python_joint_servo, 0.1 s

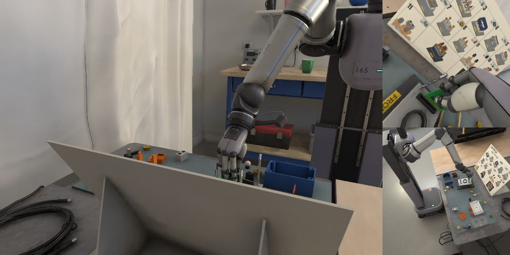R joints 119 -4 -24 101 -45 26 57, 538 -275 840, 0 1 -100, 99 -16 0, 0, tips 13 33 105, 20 45 105, 6 46 106, -8 36 47. Torso joints 776. Base. Camera 1098 -103 1146, -85 -43 -31, -45 89 0
arm.servo_j([2.072, -0.069, -0.422, 1.764, -0.791, 0.457, 0.994])
arm.gripper.move(0.000)
arm.move_thumb(0.013, 0.033, 0.105)
arm.move_index(0.020, 0.045, 0.105)
arm.move_middle(0.006, 0.046, 0.106)
arm.move_ring(-0.008, 0.036, 0.047)
torso.move(0.776)
base.move(0.000, 0.000, 0.000)

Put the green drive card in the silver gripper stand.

arm.servo_j([2.046, -0.080, -0.428, 1.756, -0.761, 0.472, 0.980])
arm.move_thumb(0.012, 0.046, 0.100)
arm.move_index(0.020, 0.042, 0.104)
arm.move_middle(0.005, 0.038, 0.102)
arm.move_ring(-0.008, 0.035, 0.048)
